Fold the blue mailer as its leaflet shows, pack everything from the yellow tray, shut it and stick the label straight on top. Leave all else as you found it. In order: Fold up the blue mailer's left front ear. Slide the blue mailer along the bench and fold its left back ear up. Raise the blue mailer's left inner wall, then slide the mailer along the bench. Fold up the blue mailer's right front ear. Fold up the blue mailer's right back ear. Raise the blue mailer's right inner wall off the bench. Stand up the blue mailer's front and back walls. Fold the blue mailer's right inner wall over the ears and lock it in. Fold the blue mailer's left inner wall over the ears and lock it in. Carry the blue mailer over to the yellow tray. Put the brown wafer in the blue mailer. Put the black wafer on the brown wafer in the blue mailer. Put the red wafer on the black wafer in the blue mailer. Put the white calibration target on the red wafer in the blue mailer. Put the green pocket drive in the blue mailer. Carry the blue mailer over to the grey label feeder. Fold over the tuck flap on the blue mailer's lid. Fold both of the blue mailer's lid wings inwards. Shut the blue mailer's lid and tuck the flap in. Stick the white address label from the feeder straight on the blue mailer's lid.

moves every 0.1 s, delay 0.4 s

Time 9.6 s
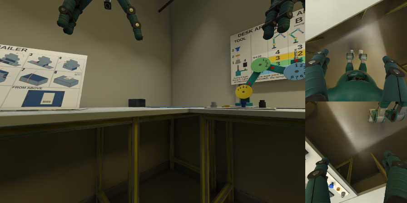C498 R577462315500600501403500478126t500425646i512574647m488574647e611420250 L473459317500600500597500523126t500575645i512426647m488426647e411435292 E487498

hold
R500498500 L500498500
R500494500e500495499 L500494499e501496500
R500490499e500489498 L500489499e501490499
R500485499e500483498 L500485499e501484497
R500481499e499479498 L500481500e501480496
R500477500501500500500e498477497 L500477500e502478496
R500473500e496476497 L500473500501500500500e504476496
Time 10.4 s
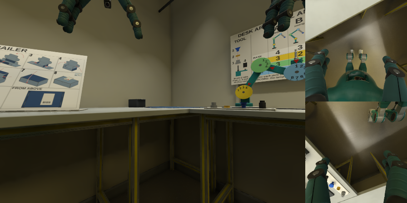C498 R577462315500600501403500478126t500425646i512574647m488574647e611421250 L473458317500600500597500523126t500575645i512426647m488426647e411436291 E487498

R500475500e496477498 L500475500e503477496
R500480500e498479499 L500480499e502480496
R500481500e498479498 L500481500e502480497
R500481500e499479498 L500481500e502480497
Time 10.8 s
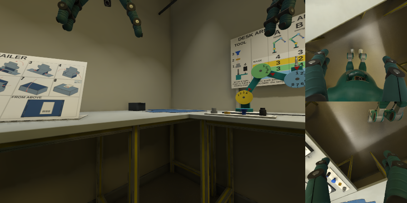C498 R577461314500600502403501478126t500425646i512574647m488574647e611420249 L473457316500600500597500523126t500575645i512426647m488426647e412436289 E487498

R500479500e499478498 L500479500e502479497
R500478500e498477498 L501478500e502478496
R500479500e498477497 L500479500e502479496
R500479499e499478497 L500479499e502479496
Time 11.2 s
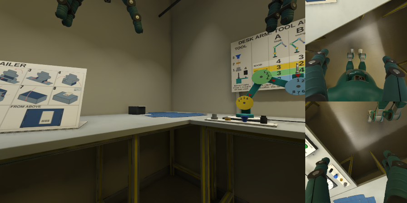C498 R578459314500600502403501478126t500425646i512574647m488574647e610419248 L473455316500600501597500523126t500575645i512426647m488426647e413434287 E487498

R500480499e499478497 L500479499e502479496
R501479500e499477497 L500478499e502478495
R501479500501500500500e500477497 L500480500501500500500e502479496
R500479500e500476496 L500479500e502479495
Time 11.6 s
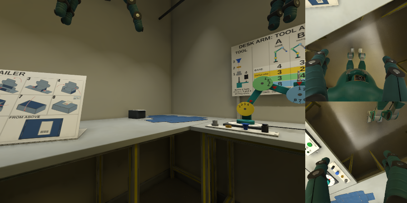C498 R578459313500600502403501478126t500425646i512574647m488574647e609418246 L473455315500600501597500523126t500575645i512426647m488426647e414434285 E487498

R500479499e499475497 L500479499e503478495
R500478499e499475497 L500478499e503477494
R500479499e499474497 L500479499e504478493
R500479500e498473496 L501479500e504477493
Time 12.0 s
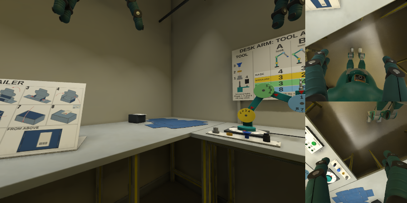C498 R578459311500600503403501478126t500425646i512574647m488574647e609417244 L474455313500600502597499523126t500575645i512426647m488426647e416434281 E487498

R500481500e498473496 L500480500e504478491
R500481500e498473496 L500480500e505478490
R500482501e496472497 L500483501e506479489
R500486502e494472498 L500488502e506481488
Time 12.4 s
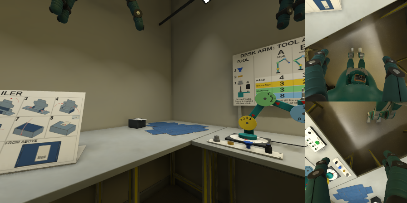C498 R579461309500600502403501477126t500425646i512574647m488574647e608417241 L474457311500600502597499523126t500575645i512426647m488426647e417436277 E487498

R500493502499500500500e493478499 L499495502499500500500e505488491
R499499503e495488502 L499500503498500500500
R499503503499500500500e497498503 L499504504
hold
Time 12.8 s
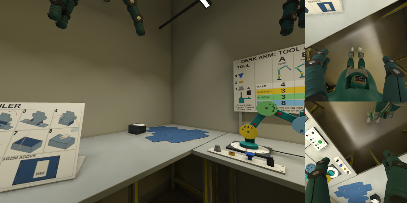C498 R579465309500600502403501477126t500425646i512574647m488574647e607418239 L474461311500600502597499523126t500575645i512426647m488426647e420439272 E487498

hold
hold
hold
E508505
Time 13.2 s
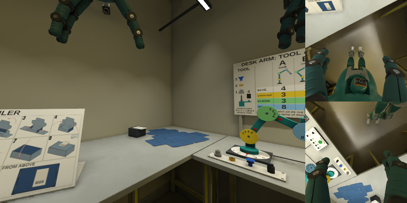C498 R579470310501600500403501477126t500425646i512574647m488574647e605416239 L474467312500600499597500523126t500575645i512426647m488426647e421441269 E487498

E531519
E564539
E595559
E615571
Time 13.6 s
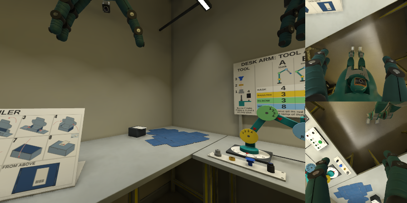C498 R579469309500600501403501478126t500425646i512574647m488574647e605416239 L474466311500600500597500523126t500575645i512426647m488426647e421440270 E487498

E617572
E601562
E569543
hold
